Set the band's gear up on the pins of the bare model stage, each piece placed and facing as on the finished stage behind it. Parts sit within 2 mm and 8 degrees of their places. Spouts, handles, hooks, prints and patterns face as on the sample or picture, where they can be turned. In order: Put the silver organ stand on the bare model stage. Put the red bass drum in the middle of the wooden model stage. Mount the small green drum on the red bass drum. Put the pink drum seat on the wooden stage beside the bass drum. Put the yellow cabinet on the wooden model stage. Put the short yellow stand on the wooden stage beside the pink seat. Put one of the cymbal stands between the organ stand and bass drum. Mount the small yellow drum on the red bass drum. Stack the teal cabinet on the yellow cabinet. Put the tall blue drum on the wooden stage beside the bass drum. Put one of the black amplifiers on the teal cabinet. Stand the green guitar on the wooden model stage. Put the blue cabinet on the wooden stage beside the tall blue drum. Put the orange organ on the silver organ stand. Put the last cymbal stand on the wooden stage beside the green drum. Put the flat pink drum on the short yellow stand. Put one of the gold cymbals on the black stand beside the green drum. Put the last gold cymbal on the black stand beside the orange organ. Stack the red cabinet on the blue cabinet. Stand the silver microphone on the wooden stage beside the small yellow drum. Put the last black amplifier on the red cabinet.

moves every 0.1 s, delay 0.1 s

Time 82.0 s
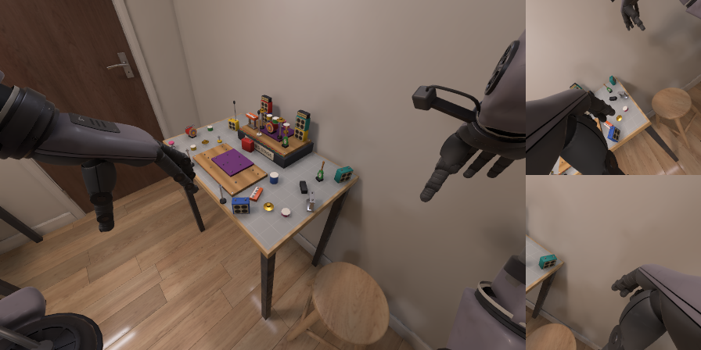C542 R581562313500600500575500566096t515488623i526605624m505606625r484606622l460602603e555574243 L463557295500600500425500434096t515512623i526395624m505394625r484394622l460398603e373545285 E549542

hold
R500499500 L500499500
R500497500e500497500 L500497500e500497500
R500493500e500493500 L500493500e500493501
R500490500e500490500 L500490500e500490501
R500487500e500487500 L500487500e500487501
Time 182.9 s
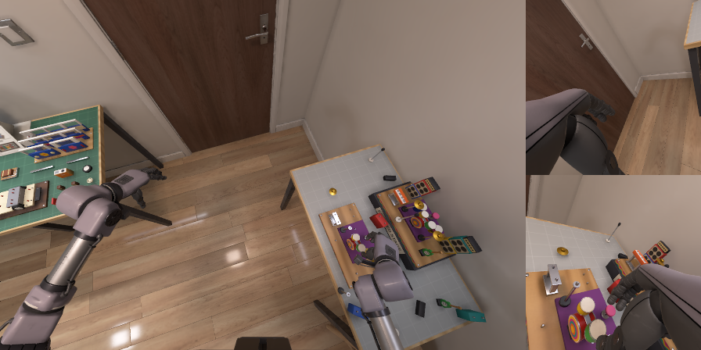C569 R603694253500600500558500582044t514517625i523576625m505576625r489540566l473537559e589631152 L411670302500600500461500408096t515512623i526395624m505394625r484394622l460398603e386623199 E500569

B444485446
B450486452
B459488460
B472492473
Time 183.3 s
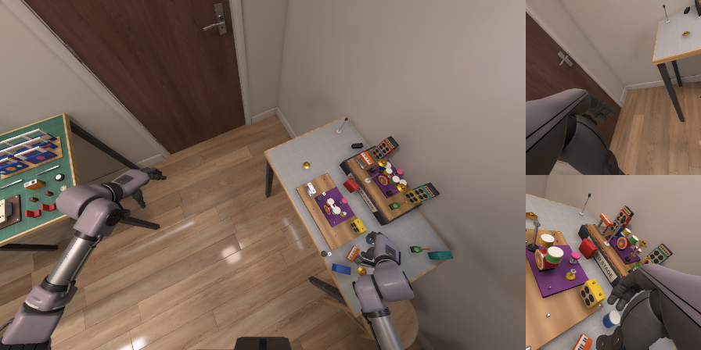C570 R597694249500600500558500582044t514517625i523576625m505576625r489540566l473537559e583631148 L404671297500600500461500408096t515512623i526395624m505394625r484394622l460398603e379623196 E500569

B488496488
hold
hold
hold
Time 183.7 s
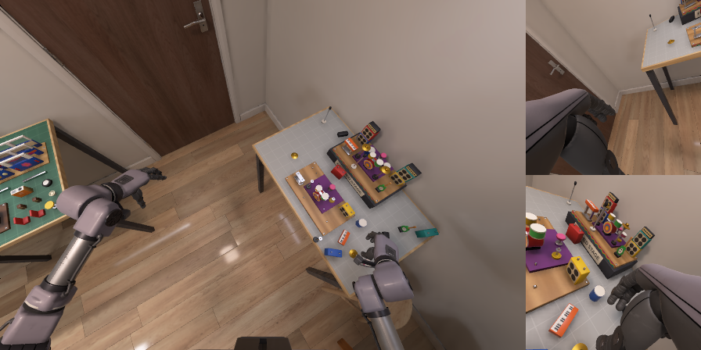C569 R595694254500600500557500582044t514517625i523576625m505576625r489540566l473537559e582631153 L401671300500600500463500407096t515512623i526395624m505394625r484394622l460398603e378623197 E500569

hold
hold
R514501510500496500500
R529502520500492500500
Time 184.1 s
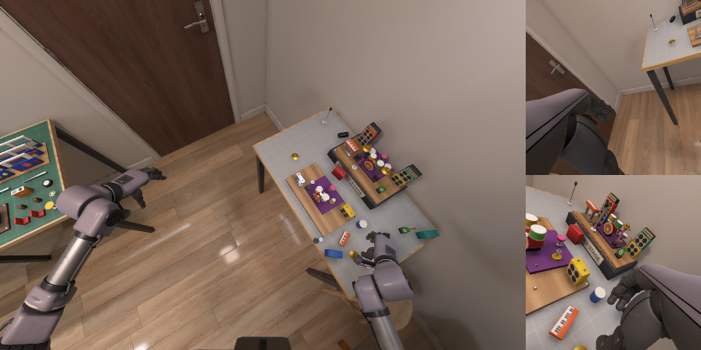C569 R595694254500600500556500583044t514517625i523576625m505576625r489540566l473537559e582632153 L401671299500600500463500407096t515512623i526395624m505394625r484394622l460398603e378623197 E500569

R542502527500489500500
R546504526500487500500
R551504525500486500500
R552503521500486500500
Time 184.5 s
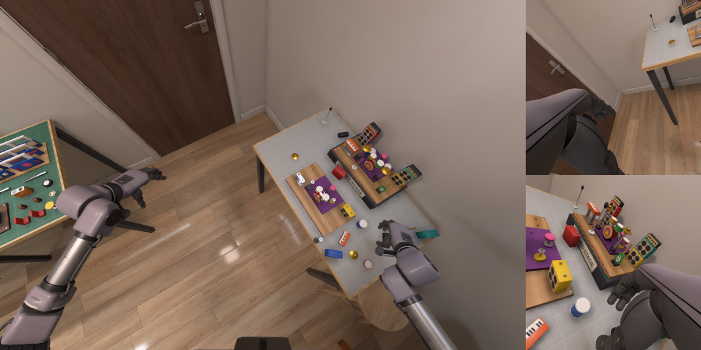C569 R613696265500600500541500591044t514517625i523576625m505576625r489540566l473537559e609622164 L401671300500600500463500407096t515512623i526395624m505394625r484394622l460398603e378623197 E500569

R554504517500486500500
R555504513500486499500
R552504507500486499500
R550503504501487500500
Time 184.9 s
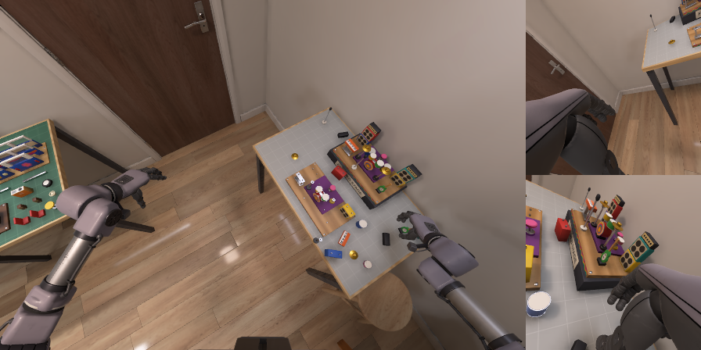C569 R636698272500600499521501598044t514517625i523576625m505576625r489540566l473537559e627607178 L401671299500600500463500407096t515512623i526395624m505394625r484394622l460398603e378623197 E500569

R543503501501490500500
R533502499500493500500
R525503497500494500500
R525503497500494499500
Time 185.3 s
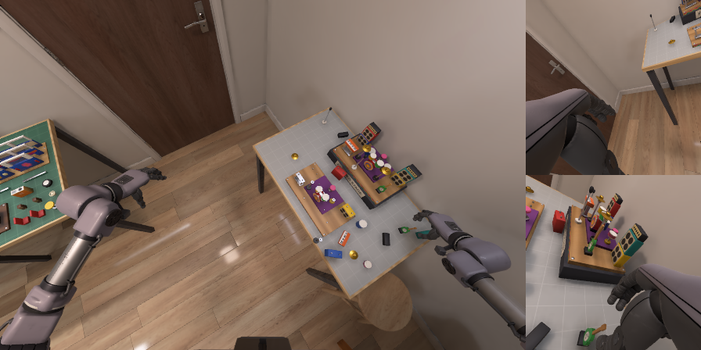C569 R652699272499600500507500600044t514517625i523576625m505576625r489540566l473537559e633600186 L401671299500600500463500407096t515512623i526395624m505394625r484394622l460398603e378623197 E500569

R525503496499494499500
R526505494499494500500
R526506494499493500500
R525507493500493500500
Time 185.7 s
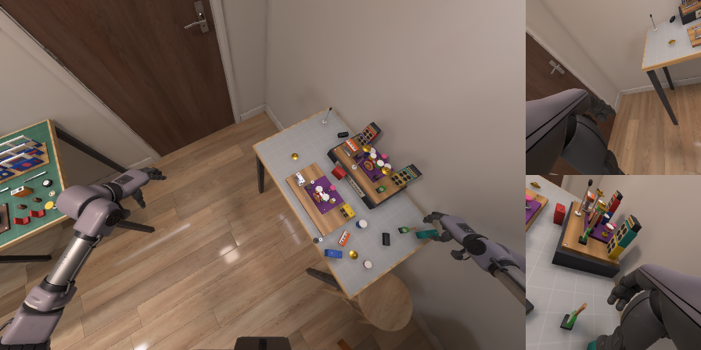C569 R663700270500600500499500600044t514517625i523576625m505576625r489540566l473537559e635597192 L401671300500600500463500407096t515512623i526395624m505394625r484394622l460398603e378623197 E500569

R525510493500493500500
R523514493500494500500
R515516495500495500500
R506510497
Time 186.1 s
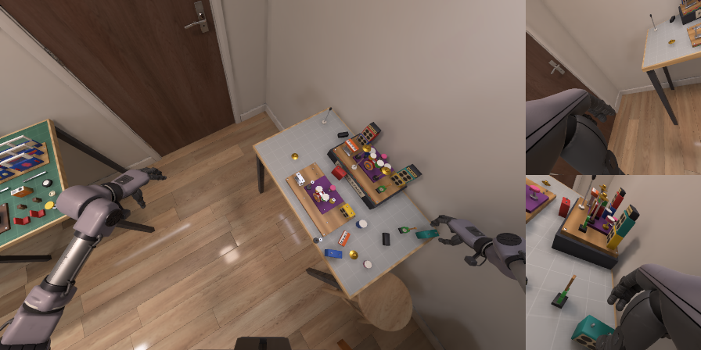C569 R673705267500600500490500599044t514517625i523576625m505576625r489540566l473537559e632606198 L401671300500600500463500407096t515512623i526395624m505394625r484394622l460398603e378623197 E500569

hold
R501500499
hold
R501505500
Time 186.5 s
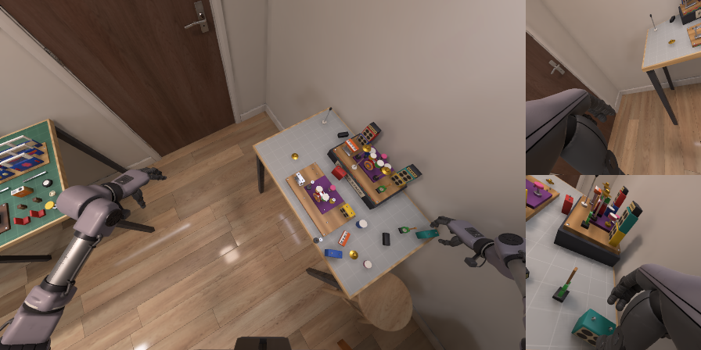C569 R674707267500600500488500599044t514517625i523576625m505576625r489540566l473537559e630610201 L401671299500600500463500407096t515512623i526395624m505394625r484394622l460398603e378623197 E500569

R502517500500498500500
R501526500500496500500t501505500i500498500m500498500
R499524500t501507500i500496500m500495500
R498516500500498500500i500496500
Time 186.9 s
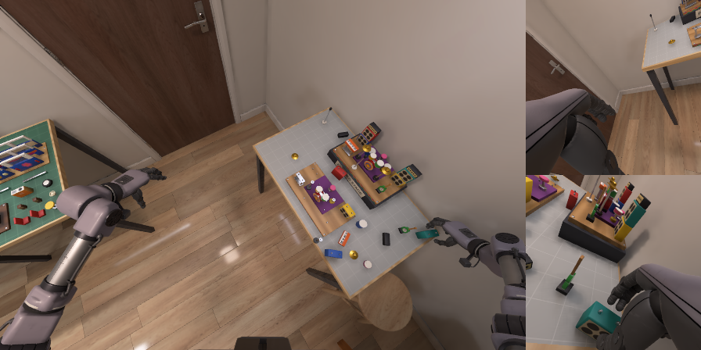C569 R674714267500600500485500599040t515520625i523575625m505575625r489540566l473537559e626617208 L401671300500600500463500407096t515512623i526395624m505394625r484394622l460398603e378623197 E500569

R500509500t500505500i500496500m500495500
R499505501t500504500i500496500m500495500
R500502500t500504500i500496500m500496500
Rt500505500i500496500m500495500
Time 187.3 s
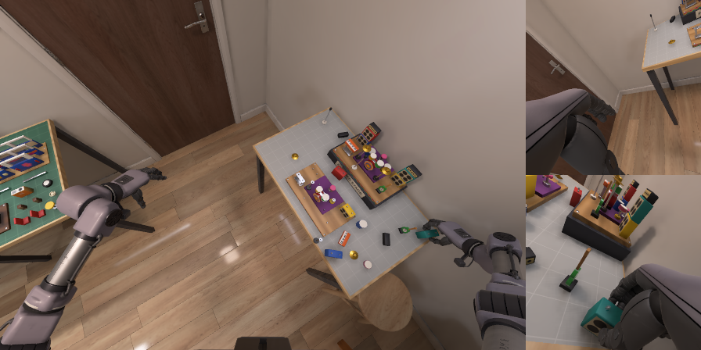C569 R674718267500600501484499599028t515526625i523570625m505568625r489540566l473537559e623620217 L401671299500600500463500407096t515512623i526395624m505394625r484394622l460398603e378623197 E500569

Rt499500500i500496500m500501500
Rt500502499i500501500m500499500
Rt500507498i500499500m500497499r500500499l500500499
Rt501513497i500497499m500495498r500500497l500500497
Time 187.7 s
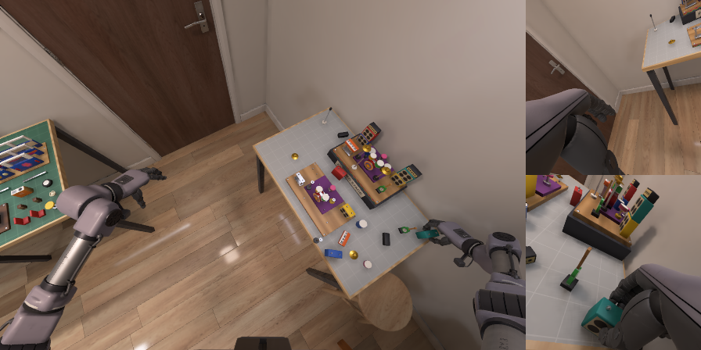C569 R674718267500600500484500599026t515527624i522568625m505568625r489540566l473537559e623620218 L401671299500600500463500407096t515512623i526395624m505394625r484394622l460398603e378623197 E500569

Rt501513497i500494499m500494498
Rr500500497l500500497
R502496500m500493498r500500497
R502486500l500500498
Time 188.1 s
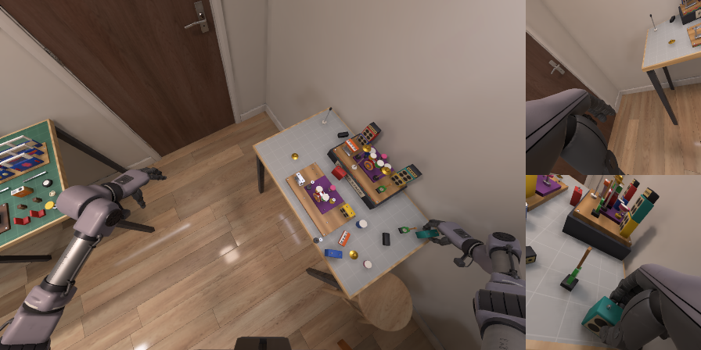C569 R674718267500600500484500599024t515529624i522568625m505567625r489540562l473537556e623620218 L401671299500600500463500407096t515512623i526395624m505394625r484394622l460398603e378623197 E500569

R501476500r500500497l500500498
R496472504
R491471511500501500500r500501497l500501498
R482474522500503500500
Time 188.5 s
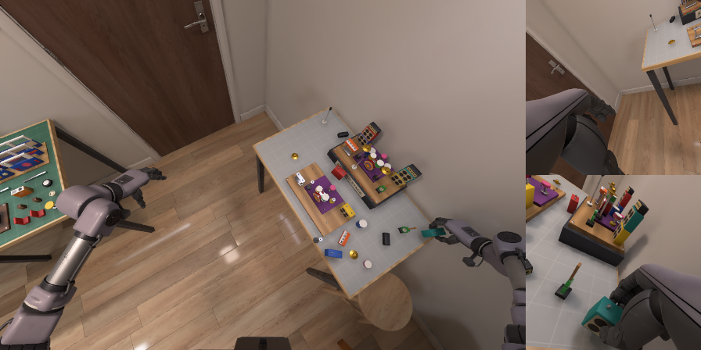C569 R674708268500600500484500599024t515529624i522568625m505567625r489540558l473537553e628614205 L401671299500600500463500407096t515512623i526395624m505394625r484394622l460398603e378623197 E500569

R473478531500504501500
R465484536500506501500r500501499l500501499
R462488536501508500500
R459490533501510500500
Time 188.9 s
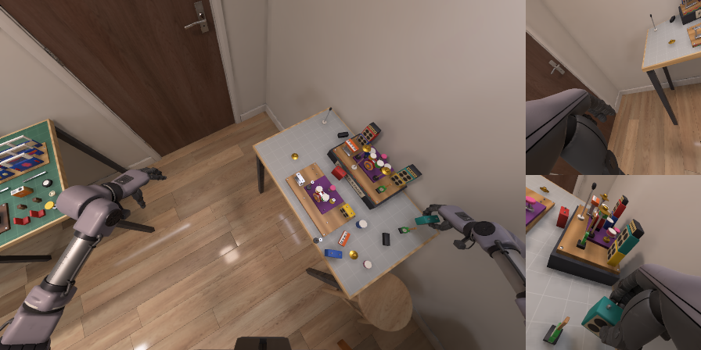C569 R662699281500600499491501600024t515529624i522568625m505567625r488542556l473539552e632607198 L401671300500600500463500407096t515512623i526395624m505394625r484394622l460398603e378623197 E500569

R457490531501513500500t502512497i500494498r500501499l500501499
R455490526501515500500
R452490522500518500500
R451490517500521500500
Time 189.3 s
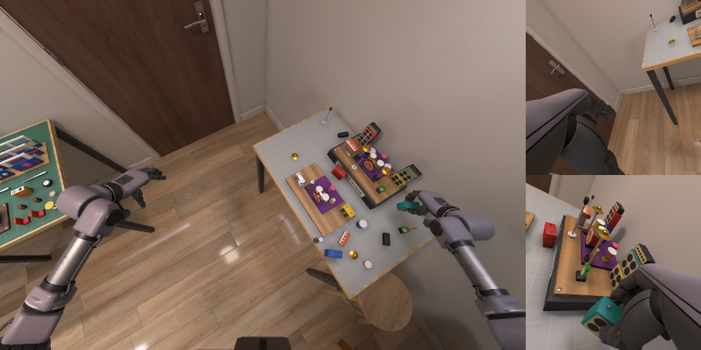C569 R643695293500600499510501599023t516529624i522567625m505567625r488543555l472540551e626617194 L401671299500600500463500407096t515512623i526395624m505394625r484394622l460398603e378623197 E500569

R450490512501523500500
R449490506501525500500
R449490502500526500500
R448491497500527499500
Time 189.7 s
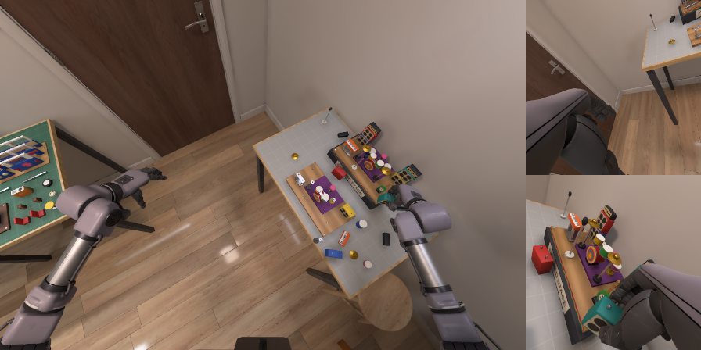C569 R621691297500600500543500590023t516529624i522567625m505567625r488543555l472540551e610634193 L401671299500600500463500407096t515512623i526395624m505394625r484394622l460398603e378623197 E500569

R448493493500528499500
R450497488499529500500
R453502486499528500500
R463511488499522500500
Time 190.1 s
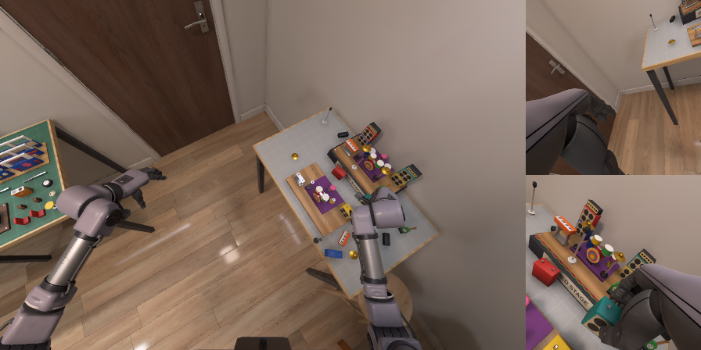C569 R600688293500600501577500564023t516529624i522567625m505567625r488543555l472540551e577651196 L401671300500600500463500407096t515512623i526395624m505394625r484394622l460398603e378624197 E500569

R476519491499514500500
R489523495499507500500
R497523498
R500514500
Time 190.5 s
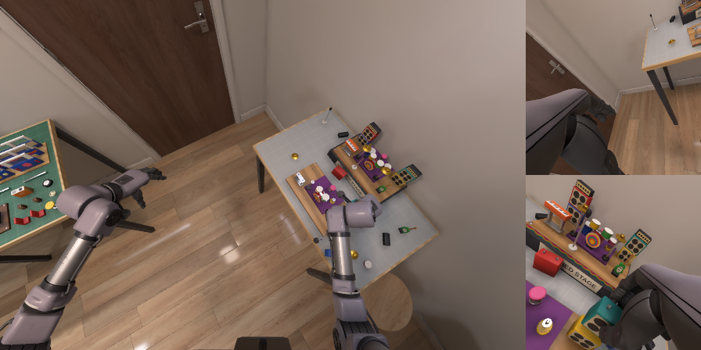C569 R591696290500600500587500549023t516529624i522567625m505567625r488543555l472540551e557654197 L401671299500600500463500407096t515512623i526395624m505394625r484394622l460398603e378623197 E500569

R501505500
Rt500512497
hold
R500500500
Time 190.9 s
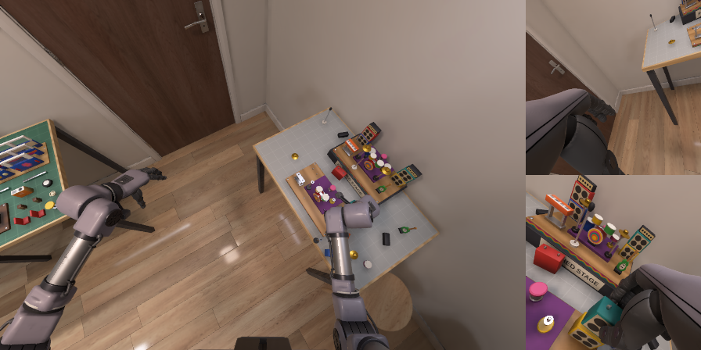C569 R591698290500600500587500550023t515529624i522567625m505567625r488543555l472540551e557654197 L401671299500600500463500407096t515512623i526395624m505394625r484394622l460398603e378623197 E500569

R500501501500497500500
R500502501499495500500
R500503500
R500504500500499500500
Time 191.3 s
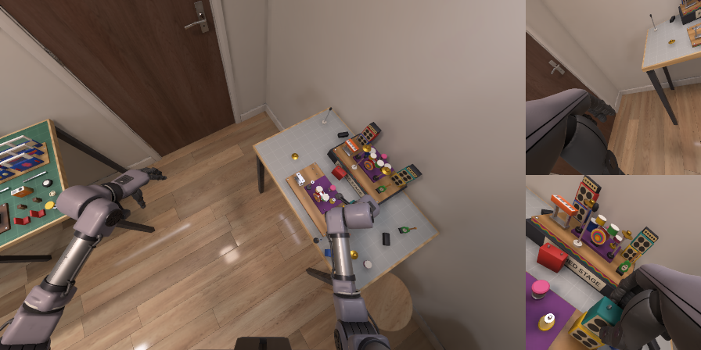C569 R591699290500600499585501553023t515529624i522567625m505567625r488543555l472540551e558654197 L401671299500600500463500407096t515512623i526395624m505394625r484394622l460398603e378623197 E500569

R500505500
R500504500
R500503500
R500503500
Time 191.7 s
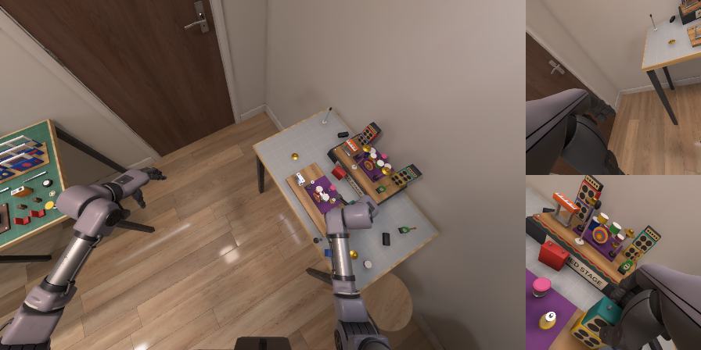C569 R591700290500600499584500554023t515529624i522567625m505567625r488543555l472540551e558654196 L401671299500600500463500407096t515512623i526395624m505394625r484394622l460398603e378623197 E500569

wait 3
Rt501506499i500497500m500497499
Rt499500500i500499500m500499500
Rt500499500i500501500m500501500
hold
Rt500500499i500501500m500501500
Rt500499500i500502500m500502500
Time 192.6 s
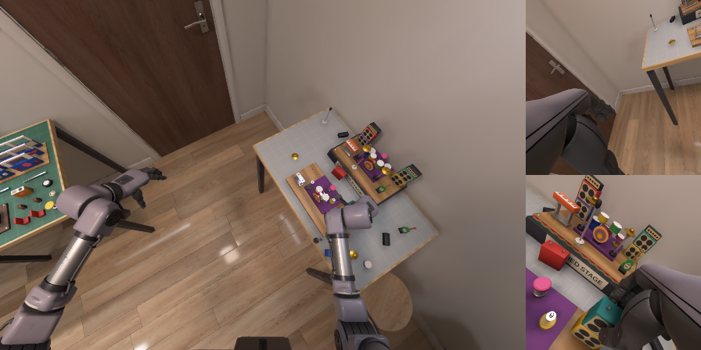C569 R591701290500600499584500554027t515526624i522569625m505568625r488543555l472540551e558654196 L401671299500600500463500407096t515512623i526395624m505394625r484394622l460398603e378623197 E500569

Rt500495500i500505500m500505500r500500501
R500498500t500497500i500502500m500502500r500499503l500499502
R500487500t500495500i500505500m500504500r500499505l500499504
R501477499500499500500t500493500i501507500m500506500r500499505l501498505
R506477496500494500500t500492500i501508500m500507500r500499505l500499505
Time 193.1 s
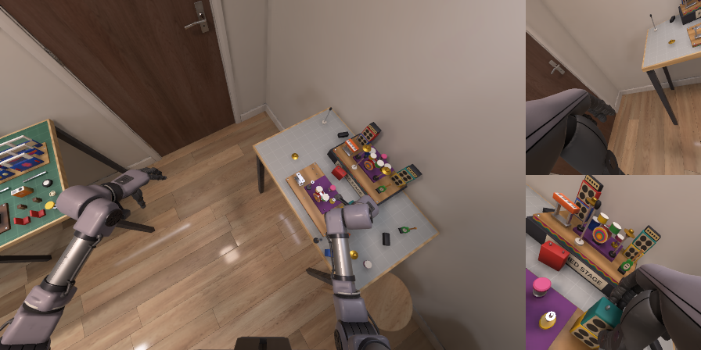C569 R591699290500600499584500554035t515522624i523573625m505572625r488542558l473539553e558654196 L401671299500600500463500407096t515512623i526395624m505394625r484394622l460398603e378623197 E500569

R512484491500487500500r500499505l500499504
R520496485500479500500i500501500r500499504l500500503
R524506481500472500500i500499500
R526517479501469500500
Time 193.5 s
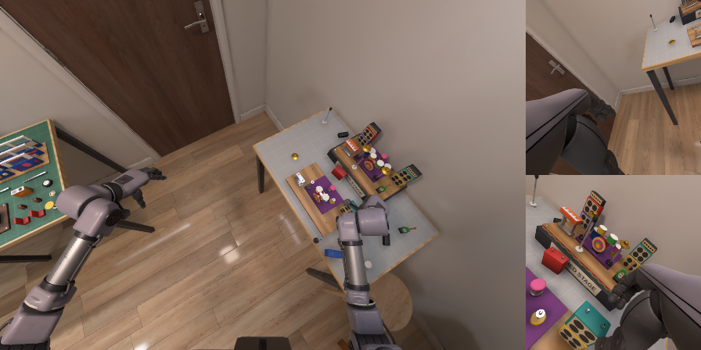C569 R596692287500600499573500568050t515515624i524580625m505579625r489541565l473538558e569652189 L401671300500600500463500407096t515512623i526395624m505394625r484394622l460398603e378623197 E500569

R526525479501469500500
R520532484500477501500
R514536490500485501500
R505532495
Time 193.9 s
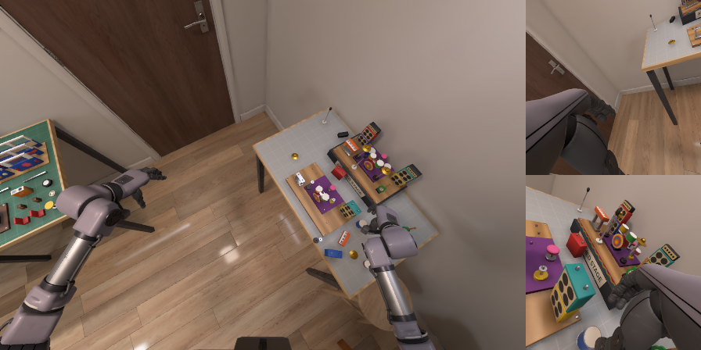C569 R606702279501600499540500592050t515515624i523579625m505579625r489540566l473538559e593640176 L401671299500600500463500407096t515512623i526395624m505394625r484394622l460398603e378623197 E500569

R502526498501498500500
R500514500
R500505500
hold
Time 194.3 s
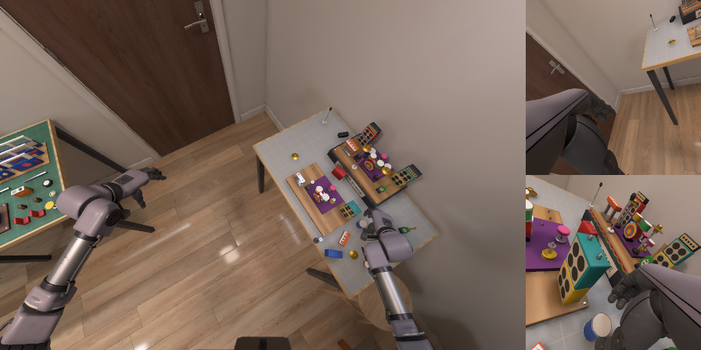C569 R607713278500600500534500594050t515515624i523579625m505579625r489540566l473538559e591641177 L401671300500600500463500407096t515512623i526395624m505394625r484394622l460398603e378623197 E500569

hold
R500511500
R500521500t500502500i500499500m500498500
R499521500t500505500i500495500m500495500
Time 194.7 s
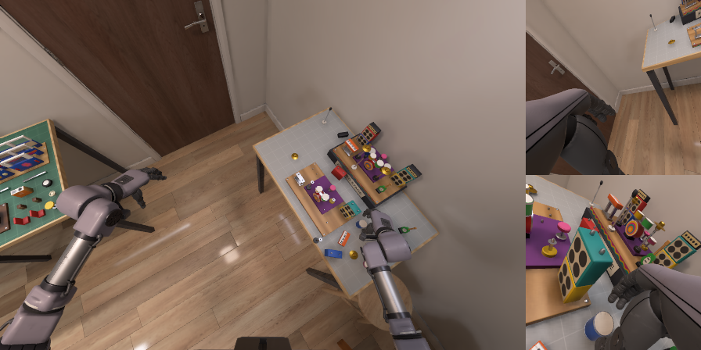C569 R607716278500600500534500594049t515515624i523579625m505579625r489540566l473538559e590642177 L401671299500600500463500407096t515512623i526395624m505394625r484394622l460398603e378623197 E500569

R500514500t500505500m500495500
R500508500t500505500i500496500m500495500
R500505500t500504500i500496500m500495500
R500503500t500504500i500496500m500495500
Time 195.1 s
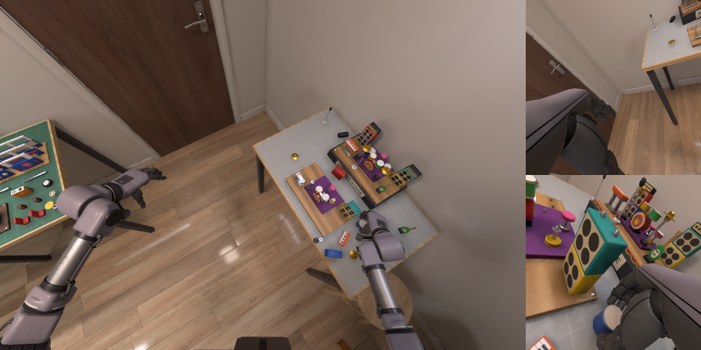C569 R607721278500600500534500594038t515520624i523574625m505573625r489540566l473538559e586644179 L401671299500600500463500407096t515512623i526395624m505394625r484394622l460398603e378623197 E500569

Rt500504500i500496500m500495500
Rt500504500i500496500m500495500
Rt500501500i500496500m500494500
Rt500499500i500496501m500500499
Ri500496500m500501499
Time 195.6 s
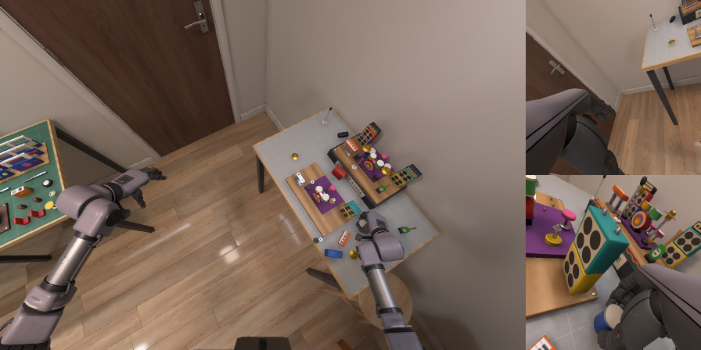C569 R607722278500600500534500594030t515522625i522568625m505566626r489540566l473538559e586645180 L401671299500600500463500407096t515512623i526395624m505394625r484394622l460398603e378623197 E500569

Rt500503499i500499499m500498499
Rt501509498i500498499m500495499
R500498500t501510498i500497499m500494499r500500497l500500497
R500487500t501510498i500496499
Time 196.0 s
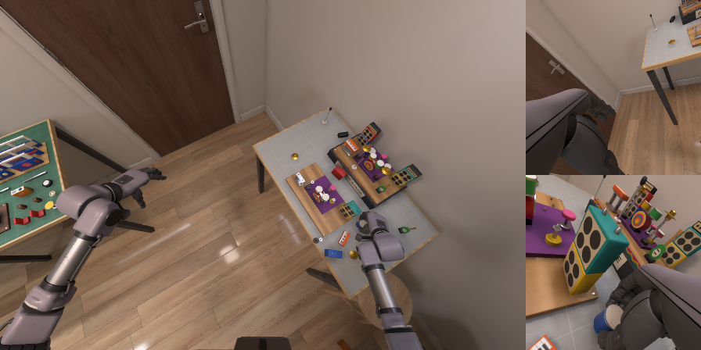C569 R607722278500600500534500594029t515523624i522567625m505566625r489540566l473538559e586645180 L401671299500600500463500407096t515512623i526395624m505394625r484394622l460398603e378623197 E500569

R501475501t501510498i500495499m500494498r500500497
R502471508500498500500r500500497l500500498
R503474517500496500500t501511498l500500498
R504477534500491500500r500500497l500500498
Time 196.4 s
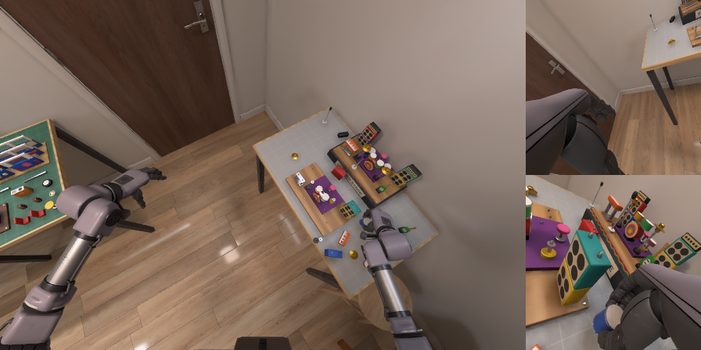C569 R608712280500600500532500595028t515523624i522567625m505566625r489540561l473538555e590642178 L401671299500600500463500407096t515512623i526395624m505394625r484394622l460398603e378623197 E500569

R505482547499487500500r500501497l500501498
R502487554500485500500t501512498i500495499m500494498l500501498
R496490556500483500500t501513498i500494499m500493498r500501498l500501498
R486493553500481500500t501514497r500501498l500501498
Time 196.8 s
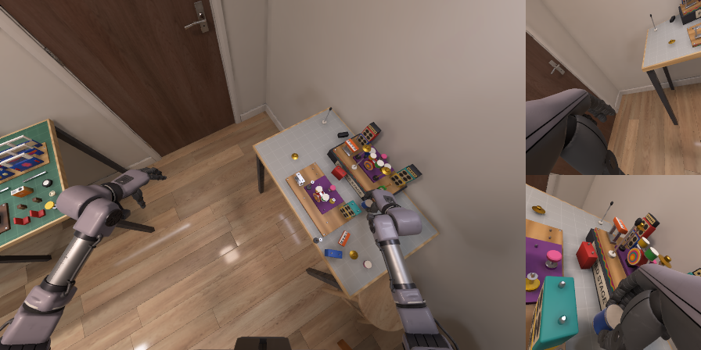C569 R609706299500600500514500599028t515524624i522567625m505566625r488541558l473539553e594644193 L401671299500600500463500407096t515512623i526395624m505394625r484394622l460398603e378623197 E500569

R477494549500479500500m500492497
R467494541500478500500r500501499l500501499
R457494533500478500500t501513497
R450496522500480500500
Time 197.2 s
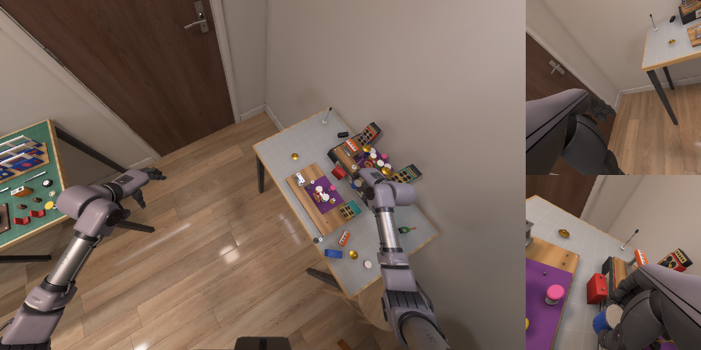C569 R598703319500600500483500599027t515524624i522567626m505566625r488543556l472540551e588647215 L401671300500600500463500407096t515512623i526395624m505394625r484394622l460398603e378623197 E500569

R446498514500481500500
R445502505500483500500
R449506500500486500500
R460513497500490500500
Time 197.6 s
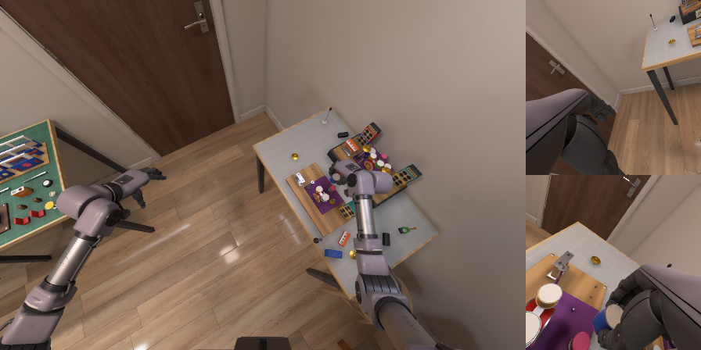C569 R575703324500600500458500591027t515524624i522567626m505566625r488543556l472540551e574650224 L401671300500600500463500407096t515512623i526395624m505394625r484394622l460398603e378624197 E500569

R472518498500493500500
R487522499
R496522500500499501500
R501514500
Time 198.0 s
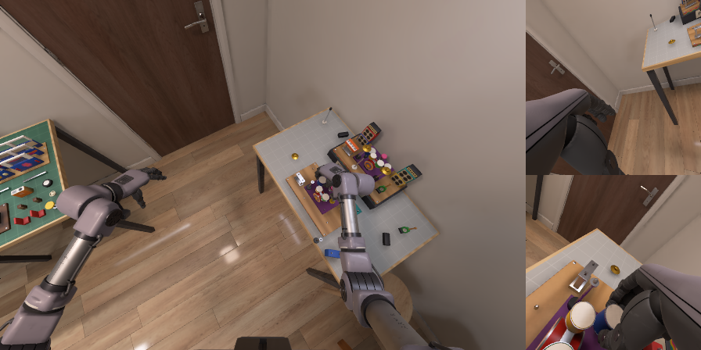C569 R565711323500600500450500587027t515524624i522567626m505566625r488543556l472540551e564651225 L401671299500600500463500407096t515512623i526395624m505394625r484394622l460398603e378623197 E500569

R501505499
hold
hold
R500500500
R500502500
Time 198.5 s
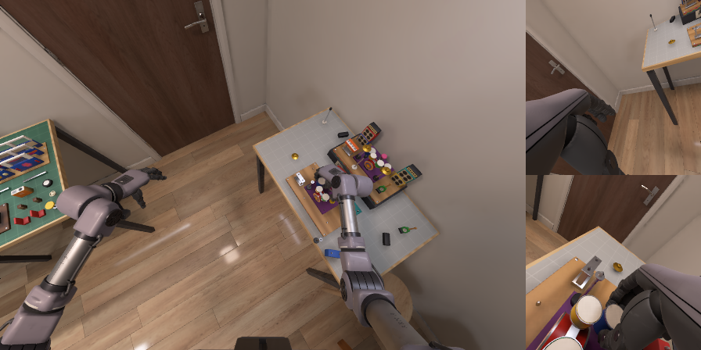C569 R565713323500600500450500587027t515524624i522567626m505566625r488543556l472540551e565651225 L401671299500600500463500407096t515512623i526395624m505394625r484394622l460398603e378623197 E500569

R500505500
R501506500
R501505500
R500504500
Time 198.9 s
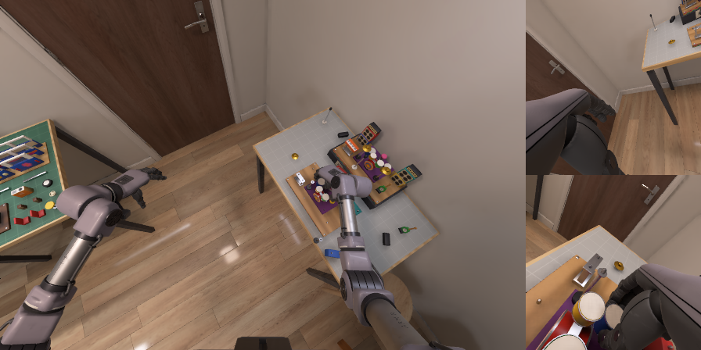C569 R565715323500600500450500587027t515524624i522567626m505565625r488543556l472540551e565651226 L401671299500600500463500407096t515512623i526395624m505394625r484394622l460398603e378623197 E500569

R500503500
R500503500
hold
R500500500
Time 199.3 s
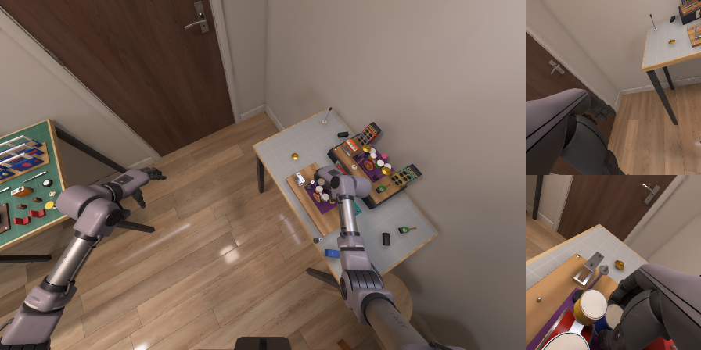C569 R565716323500600500450500587027t515523624i522566625m505565625r488543556l472540551e564651226 L401671299500600500463500407096t515512623i526395624m505394625r484394622l460398603e378623197 E500569

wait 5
Rt501512498m500493498
Rt500506499i500498499m500497499
Rt500499500i500501500m500500499
Rm500501500
Ri500501500m500501500
Rt500499500i500501500m500501500
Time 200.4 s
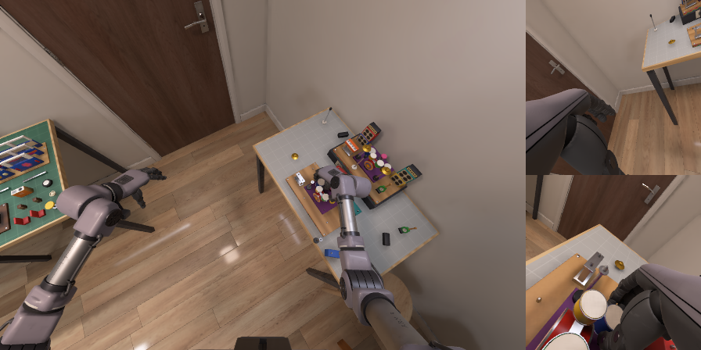C569 R565716323500600500450500587030t515522625i522567625m505566625r488543556l472540551e564651226 L401671299500600500463500407096t515512623i526395624m505394625r484394622l460398603e378623197 E500569

Rt500498500i500502500m500502500
Rt500495500i501506500m500506500r500499502l500499501
Rt500493500i501509500m500510500r500499505l500499504
R500497501t500495500i501508500m500509500r500499505l501498505
